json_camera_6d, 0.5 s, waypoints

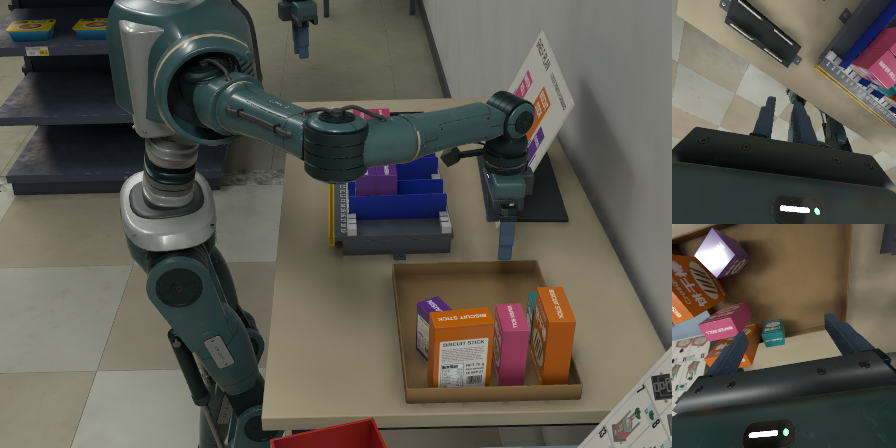R 265 14 1452, 2 86 52, -1 -52 86, 106. L -79 -392 2020, 3 86 51, 37 47 -80, 24. Base. Camera 1797, -3 -86 -51
{"right": {"position": [0.265, 0.014, 1.452], "rotation": [-1.000, 0.022, 0.006, -0.007, -0.518, 0.855], "gripper": 0.106}, "left": {"position": [-0.079, -0.392, 2.020], "rotation": [0.930, -0.207, 0.303, 0.366, 0.468, -0.805], "gripper": 0.024}, "base": [0.000, 0.000, 0.000]}

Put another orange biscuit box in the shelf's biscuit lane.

{"right": {"position": [0.334, 0.087, 1.338], "rotation": [-1.000, 0.029, 0.009, -0.007, -0.514, 0.858], "gripper": 0.106}, "left": {"position": [-0.079, -0.392, 2.020], "rotation": [0.930, -0.207, 0.304, 0.367, 0.468, -0.804], "gripper": 0.024}, "base": [0.000, 0.000, 0.000]}
